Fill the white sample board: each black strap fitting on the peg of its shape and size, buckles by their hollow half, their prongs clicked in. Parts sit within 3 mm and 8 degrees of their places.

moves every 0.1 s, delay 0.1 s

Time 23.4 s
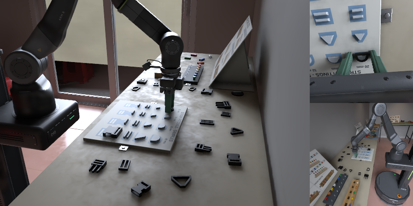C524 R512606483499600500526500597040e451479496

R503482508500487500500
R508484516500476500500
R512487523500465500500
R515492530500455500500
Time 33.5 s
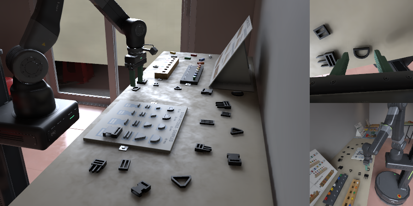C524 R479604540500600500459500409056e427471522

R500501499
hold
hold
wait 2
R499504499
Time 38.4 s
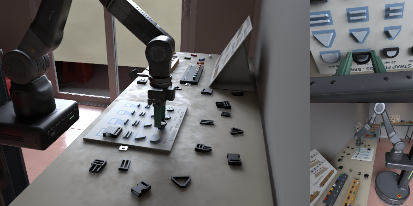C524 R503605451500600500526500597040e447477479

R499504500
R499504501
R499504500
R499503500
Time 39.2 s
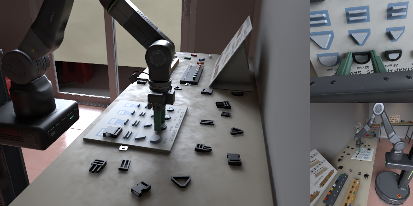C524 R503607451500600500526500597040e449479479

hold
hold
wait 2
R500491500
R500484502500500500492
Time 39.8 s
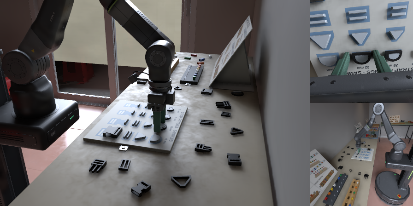C524 R503607451500600500526500597052e449479479

R499481508
R499481516500502499500
R499484530500504500500
R499488544500505500500
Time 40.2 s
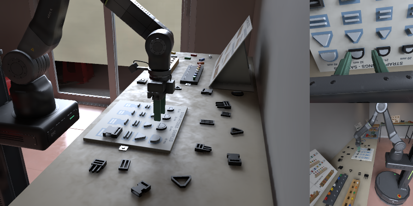C524 R503599456500600500528500596044e444475481

R499493556500506500500
R498496562500506500500
R498498565501506500500
R499499565501507500500
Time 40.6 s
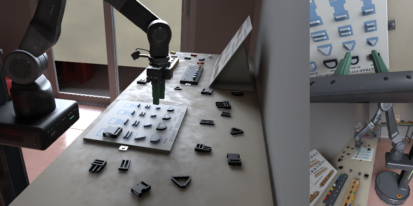C524 R502597481500600499536501593044e439472493

R499500565501507500500
R498500565501507500500
R498499565501507500500
R499499565501507500500
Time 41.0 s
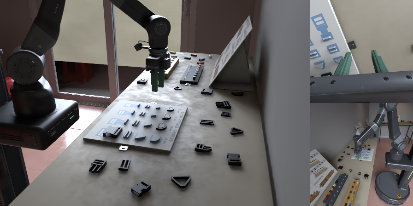C524 R502596510500600499546501589044e437472505

R499500566501508500500
R499500565501509500500
R499500565501510500500
R499500565501510500500
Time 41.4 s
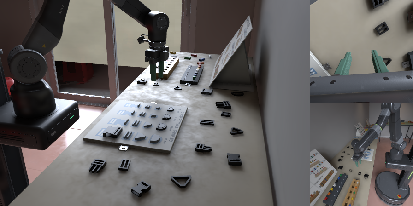C524 R501597535500600499556501583044e436474519

R499500565500511499500
R499499565500511500500
R499499565501512500500
R499500564501513500500
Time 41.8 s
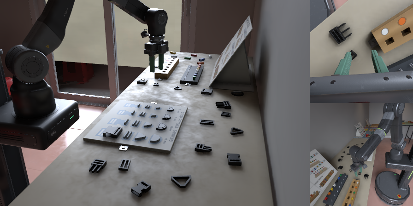C524 R501596568500600499570501571044e436480533

R499500564501513500500
R499500564501514499500
R499501564501514499500
R499503563501514500500
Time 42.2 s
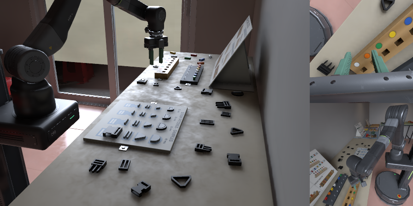C524 R500597597500600499584500555044e437488547

R499507557501514500500
R499511548501512500500
R499513534501509500500
R499513520501505500500
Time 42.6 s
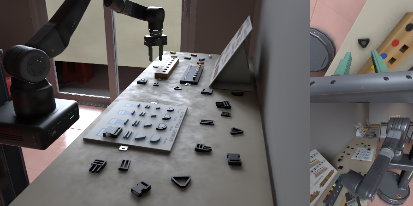C524 R500601621500600499593500537044e438502562

R500510508
R500507502
hold
hold
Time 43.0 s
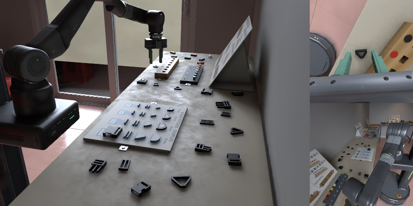C524 R500605625500600500594500535044e439508566

R500499499500501499500
hold
R499500499500500500500
hold
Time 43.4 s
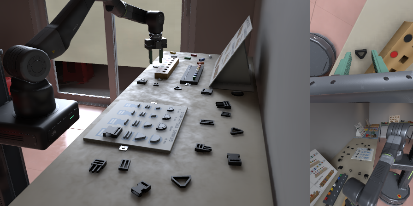C524 R500605625500600500594500534044e439508566

R499504499500499500500
R498509499
R498510499
R499508499500500500473
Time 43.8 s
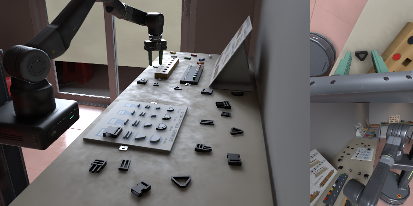C524 R499607625500600500594500535044e439509566

R500504499
R500501499
hold
hold
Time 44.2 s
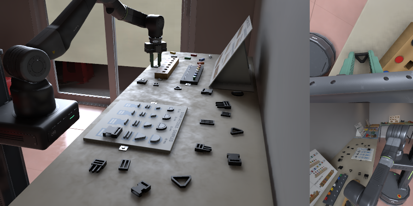C524 R499610624500600499594500535029e439510567

hold
hold
R499492500
R499484498500499500500
R499478492500498500500
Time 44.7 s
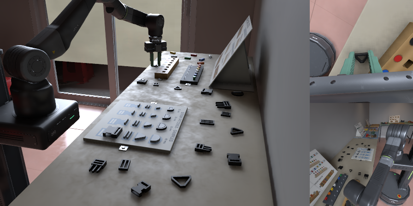C524 R499608625500600500594500535028e439509567

R499477484500496500500
R500479471500492500500
R500483457500488500500
R499488446500486500500
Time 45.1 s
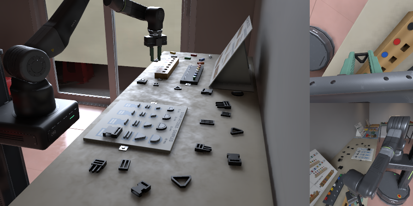C524 R500599615500600500590500544028e438501561

R499493440500485500500
R499497438500485500500
R499499437499485500500
R499499437499485500500
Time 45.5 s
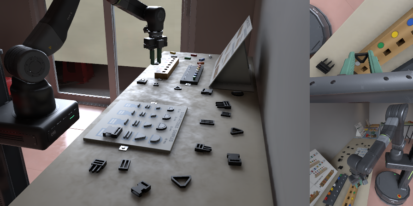C524 R500597589500600501578499563028e436487546

R499499438499486500500
R499499438499486500500
R499499437499487500500
R500499437500488500500
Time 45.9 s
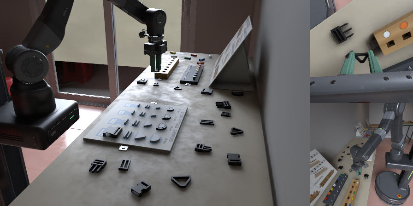C524 R500597561500600500562500579028e436479532

R500499438500488500500
R499499438499489500500
R499499437499490500500
R499499437499490500500
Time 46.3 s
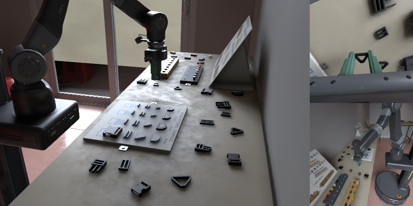C524 R500596534500600500547500588028e435474519

R499500438499491500500
R499501438499492500500
R500502438499492500500
R500506444500493500500
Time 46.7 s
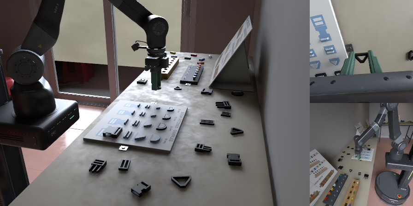C524 R500597510500600500536500593028e436471507

R500509453500494500500
R499511466499496500500
R499511479499497500500
R500509491
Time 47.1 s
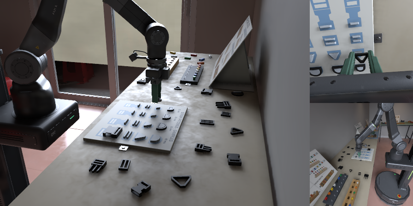C524 R500601488500600500527500596028e440472498

R500506498
R499503500
hold
hold
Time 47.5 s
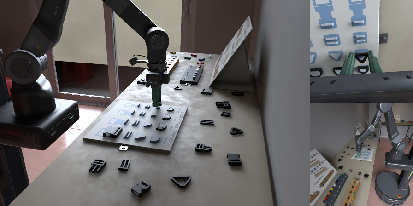C524 R501604486500600500526500597028e442474497

hold
R499500500
R499502500
R499504500
R499505500
R499505500
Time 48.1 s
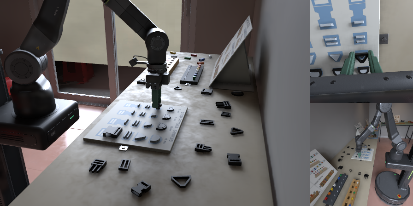C524 R500605486500600500526500597028e443474497

R500504500
R500503500
R499502500
R499502500500500499512
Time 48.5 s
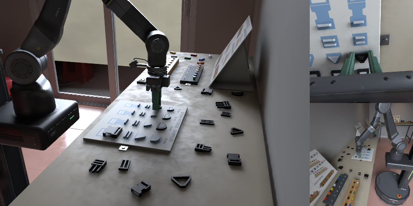C524 R501607486500600500526500597028e445475497

hold
hold
hold
hold
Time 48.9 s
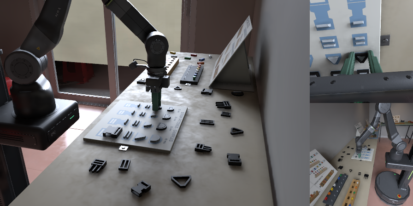C524 R501608487500600500526500597032e445475497

hold
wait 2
R499491500
R500483499500500500516
R504481496500496500500
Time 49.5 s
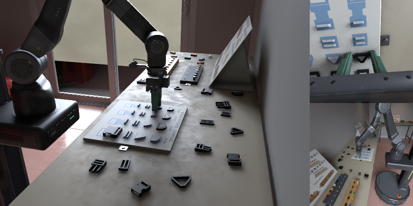C524 R501607487500600500526500597040e444475497

R510482492500490500500
R521484486500480500500
R531487479500470500500
R539493473500463500500
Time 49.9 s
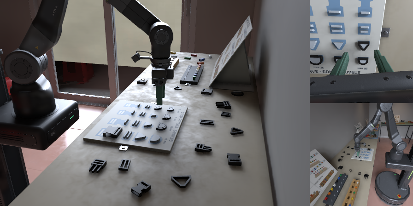C524 R506598483501600500509500600056e442473495

R544496470499458500500
R546498469499455500500
R546499469500454500500
R546500468500453500500
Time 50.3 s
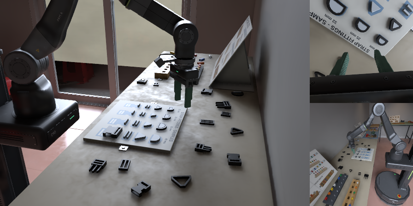C524 R525596471500600500449500586056e454481489

R546500468500453499500
R546501469500453499500
R545503469499454499500
R541507472499458499500
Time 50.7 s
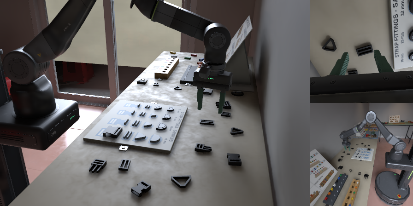C524 R546597457499600500405499532056e468495482

R535511477500463499500
R524513483500473499500
R514513490500484499500
R506509496500493499500
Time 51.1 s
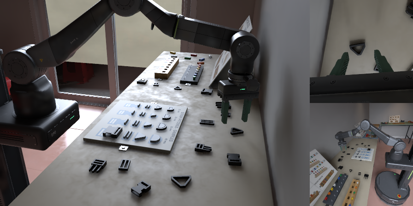C524 R562601446500600500403500477056e479512476

R501507499
hold
hold
hold
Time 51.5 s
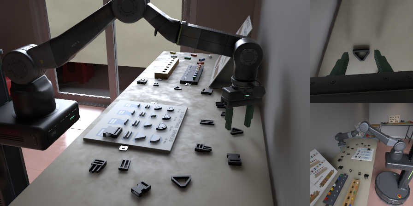C524 R564605445500600500404500471056e481515476

R500505501
R500510501
R499511501
R499508501500500500473
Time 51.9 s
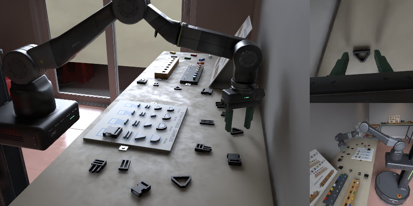C524 R564607446500600500404500471056e482517476

R499505500
hold
hold
hold
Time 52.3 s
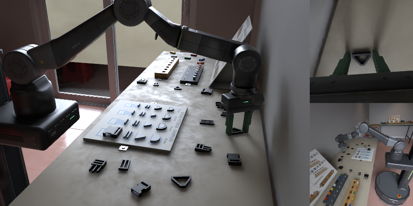C524 R564610446500600500404500471048e482518475

hold
hold
R499492501
R498484501500501500500
R493478501500505500500
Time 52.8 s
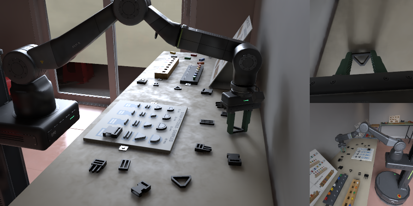C524 R564609446500600500404500472040e482517476

R486477501500511500500
R474479503500521500500
R462483505500531501500
R453488506500538500500
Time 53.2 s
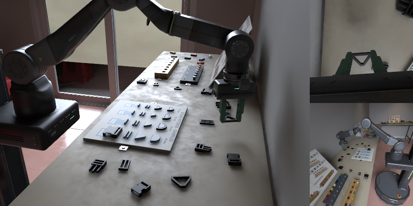C524 R558600446500600500401500490040e476507476

R447493507500543500500
R445497507500545501500
R445499507500546501500
R445499507500546500500
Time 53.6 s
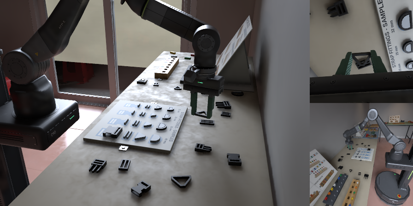C524 R533597449500600500419501558040e462489478

R444499507500546500500
R444500507501546501500
R446502507501545501500
R451506507500541500500
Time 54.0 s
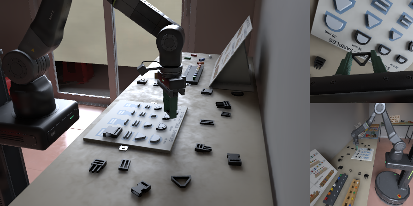C524 R508597452500600500476500597040e447477480

R458509506500535500500
R471511504500525501500
R482511502500515501500
R491509501500507500500
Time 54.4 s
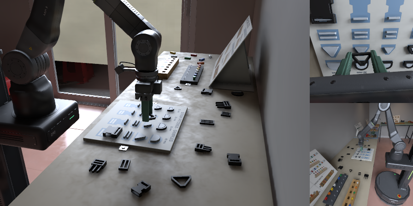C524 R492601454500600500522500598040e439472481

R497506501
hold
R500500500500500500500
hold
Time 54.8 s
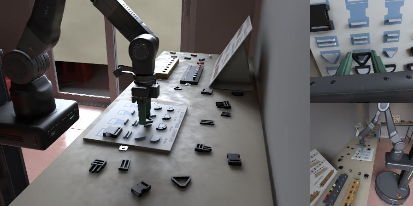C524 R491604454500600500526500597040e440472481

hold
R499500500
R499502501
R499504501
R499505500
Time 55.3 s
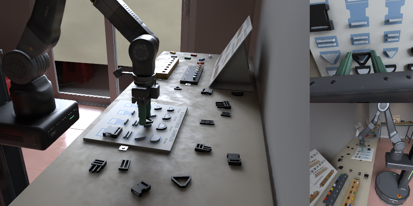C524 R491604454500600500526500597040e440473481

R499504500
R499504500
R499504500
R499503500
